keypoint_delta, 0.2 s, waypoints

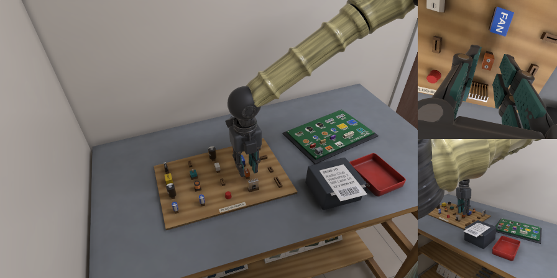R 50 704 678, 1 100 0, 97 -1 25, 30. Base. Camera 766, -6 65 75, 100 9 0

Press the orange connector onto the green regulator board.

R501503500498500501498501501 B500500500
